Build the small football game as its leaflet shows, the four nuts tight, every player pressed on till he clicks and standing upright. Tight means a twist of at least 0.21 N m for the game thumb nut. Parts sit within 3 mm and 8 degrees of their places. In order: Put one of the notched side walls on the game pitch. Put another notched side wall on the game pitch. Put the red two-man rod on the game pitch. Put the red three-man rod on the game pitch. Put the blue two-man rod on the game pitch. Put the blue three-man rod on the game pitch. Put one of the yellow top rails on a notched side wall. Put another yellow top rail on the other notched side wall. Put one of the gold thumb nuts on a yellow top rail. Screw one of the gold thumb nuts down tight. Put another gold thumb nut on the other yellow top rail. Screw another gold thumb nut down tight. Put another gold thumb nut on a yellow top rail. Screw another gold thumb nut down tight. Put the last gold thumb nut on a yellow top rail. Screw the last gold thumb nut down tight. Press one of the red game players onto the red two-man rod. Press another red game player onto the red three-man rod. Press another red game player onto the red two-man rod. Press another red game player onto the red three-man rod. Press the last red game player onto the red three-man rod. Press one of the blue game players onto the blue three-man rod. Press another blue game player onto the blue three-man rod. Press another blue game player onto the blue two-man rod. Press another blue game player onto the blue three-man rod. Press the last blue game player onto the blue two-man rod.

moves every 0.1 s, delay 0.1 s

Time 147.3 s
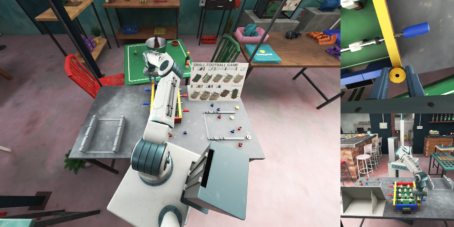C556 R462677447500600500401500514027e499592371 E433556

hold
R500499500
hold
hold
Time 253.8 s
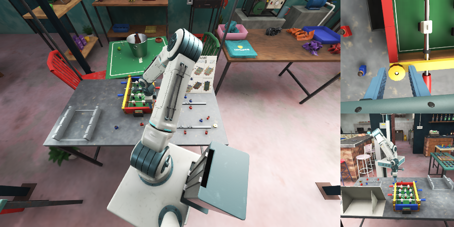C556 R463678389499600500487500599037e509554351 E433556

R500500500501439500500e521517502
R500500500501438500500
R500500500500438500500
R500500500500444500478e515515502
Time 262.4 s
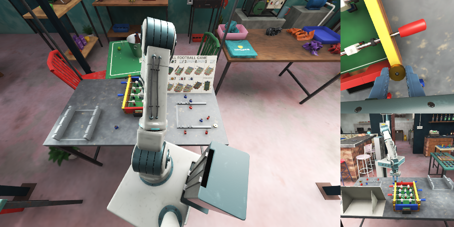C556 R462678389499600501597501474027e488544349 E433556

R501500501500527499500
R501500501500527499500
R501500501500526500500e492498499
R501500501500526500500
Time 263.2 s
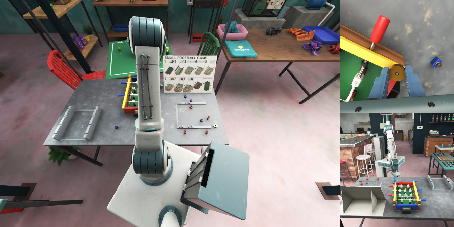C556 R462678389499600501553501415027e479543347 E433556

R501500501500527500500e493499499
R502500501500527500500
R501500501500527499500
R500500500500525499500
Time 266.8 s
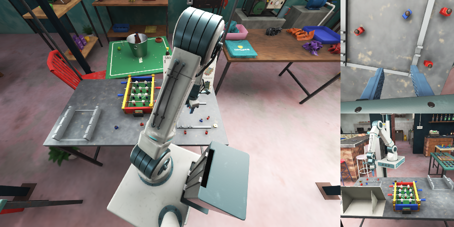C556 R534665370500600500531500405044e513533325 E433556

R567514482500483500500
R567527482500484500500
R566538483500484499500e552535494
R564543483501484499500
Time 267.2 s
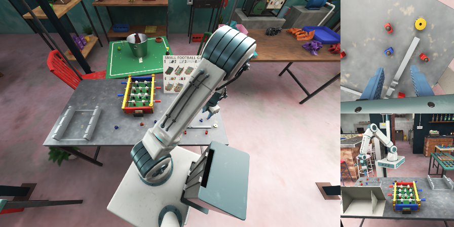C556 R561673363500600500552500415044e531540320 E433556

R551538486501487500500
R535527490500492500500
R518514496500496499500
hold
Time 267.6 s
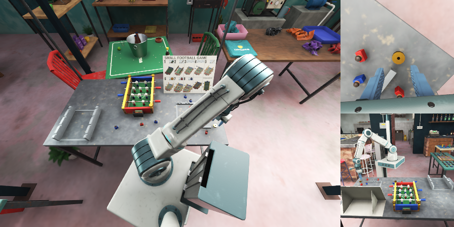C556 R580686358500600500565500424044e549554317 E433556

R501501500
hold
hold
R500518502
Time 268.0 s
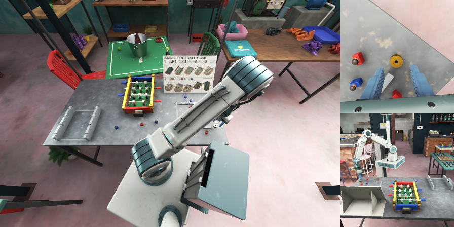C556 R581687357501600501565500424044e550556317 E433556

R501534503
R501535503
R500521501
R500509499
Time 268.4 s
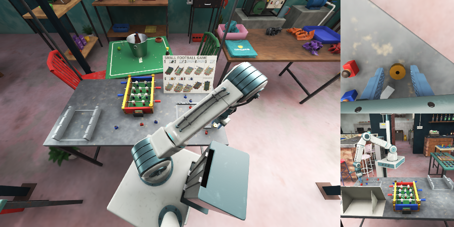C556 R581698358500600500565500424044e553563321 E433556

hold
R500500501
R499500501500500500472
hold
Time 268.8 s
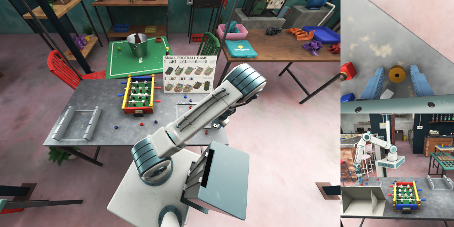C556 R581700358501600500565500424044e553565322 E433556

R500500500
hold
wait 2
R500493500
R498485500500499500500
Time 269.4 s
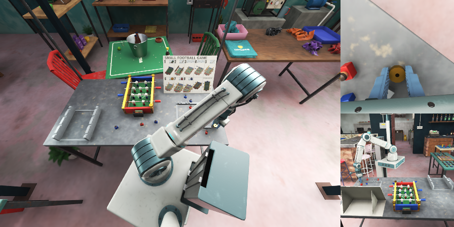C556 R581700358501600500565500424027e553565322 E433556

R491472502500493500500
R479462503500485500500
R462454507500472500500e477461485
R446453509500461500500
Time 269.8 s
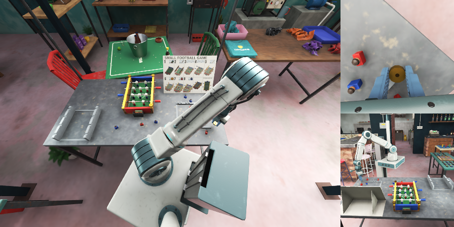C556 R577690359501600501572500431027e549556319 E433556

R437457510500454500500
R434463511499452501500
R433476511499451501500
R433488512499451501500e483488503
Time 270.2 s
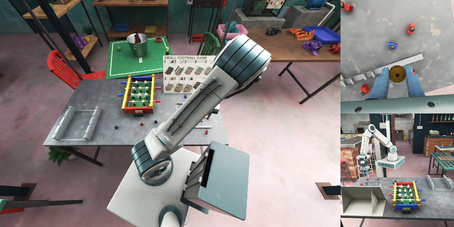C556 R554672363501600501599499483027e537541314 E433556

R433496512500450501500
R434499512500451501500
R433500511500451501500
R433500512500451500500e486502520
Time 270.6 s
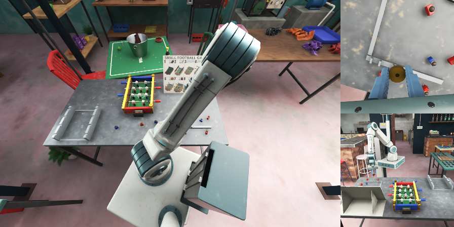C556 R527669368500600500586500550027e530537318 E433556

R434500512500451500500
R435500511500452500500
R434500511500451501500
R433500512500451501500e487513528
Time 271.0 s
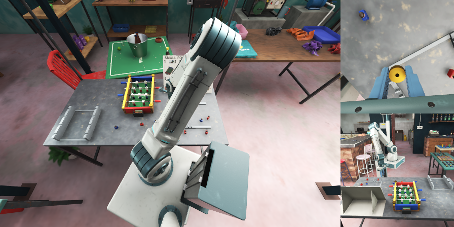C556 R499669373500600500535500594027e523539327 E433556

R434500512500451501500e487516530
R434500512500452500500e484518532
R434499513501452500500e481521533
R433500512500451500500
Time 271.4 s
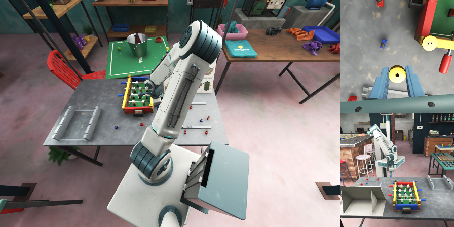C556 R472669377500600500467500594027e517545339 E433556

R434500512500451501500
R434500512500451501500
R434499513501451501500e470529532
R433500512501451501500e467531531
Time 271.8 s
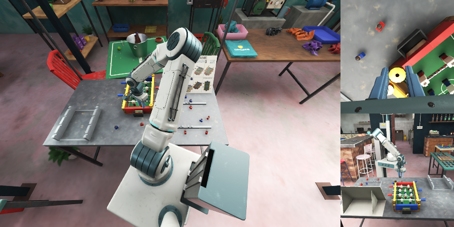C556 R445669382500600500414500551027e507554352 E433556

R435501512501453501500e464532528
R440502511500457500500e463530523
R454505508500467500500
R470509505500478501500
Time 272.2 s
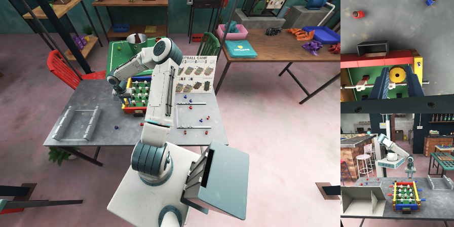C556 R419670386500600500401500488027e493568364 E433556

R487507502501489501500
R496503501
hold
R500500500500500500500
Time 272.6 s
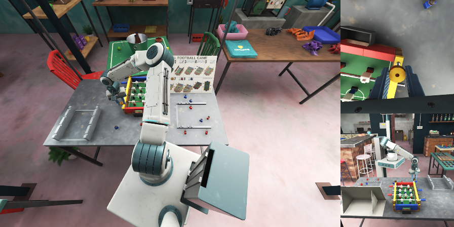C556 R411672388500600501405500468027e487572367 E433556

hold
hold
R500501499
R500503499
R500505498499500500500
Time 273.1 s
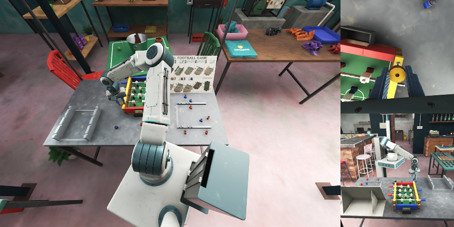C556 R411672388500600501405500468027e487572367 E433556

R500505498
R500504498
R500503499
R500504500
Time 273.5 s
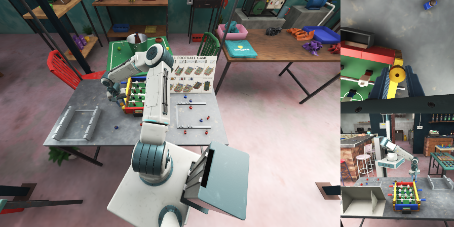C556 R411674387500600500405500468027e486574367 E433556

R500506500
R500506500
R500506500
R500506500
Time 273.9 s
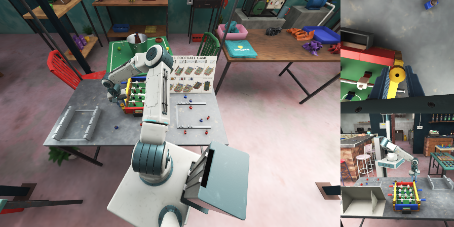C556 R411677387500600500405500468026e486575368 E433556

hold
hold
hold
R500501500500523500500e498497499
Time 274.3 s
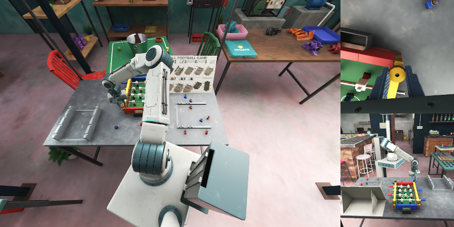C556 R411678387500600500405499468026e486575368 E433556

R500501500500546500500
R500500500500559499500e490487495
R500501500500559499500
R500501500500559500500
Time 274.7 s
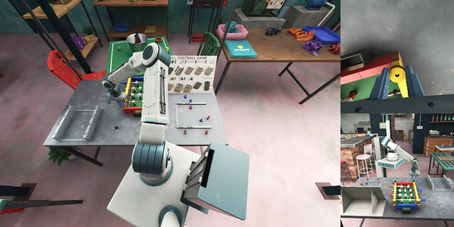C556 R411678387499600500404499528026e483572367 E433556

R500501500500559499500e487486493
R500501500499559499500
R500501500499559500500
R500501501499560499500e484487492
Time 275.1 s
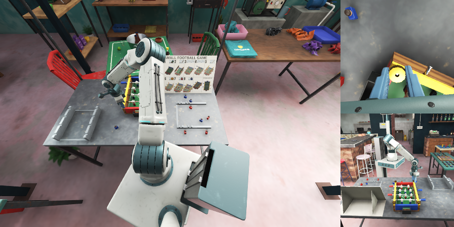C556 R410678387499600500456500590026e478566364 E433556

R500501501500560499500
R500501501500559499500e484488492
R500501501500559499500
R500501501500559500500
